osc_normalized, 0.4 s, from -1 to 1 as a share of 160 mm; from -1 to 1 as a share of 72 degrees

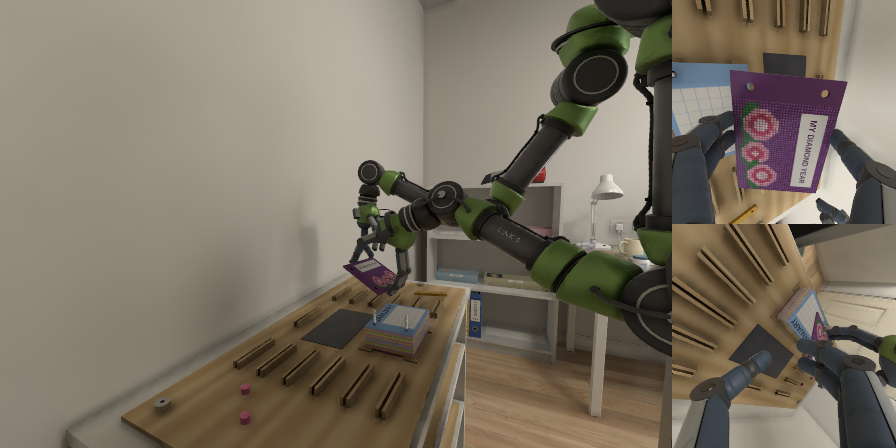R 565 -79 182, -37 49 -79, -68 44 59, 27, tips 0 -23 145, 12 22 146, -12 22 147. L 507 73 158, 49 1 -87, 87 -10 48, 99, tips 0 58 146, 12 -59 147, -12 -59 147. Base. Camera 242 731 357, 48 -87 -11, -88 -48 -3

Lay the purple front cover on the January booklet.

[-0.204, -0.284, -0.159, -0.141, -0.041, -0.148, 0.56, 0.000, 0.000, 0.000, 0.000, 0.000, 0.000, 0.000, 0.000, 0.000, -0.207, 0.046, -0.093, -0.014, 0.207, 0.038, -0.34, 0.000, 0.000, 0.000, 0.000, 0.000, 0.000, 0.000, 0.000, 0.000, 0.000, 0.000, 0.000]
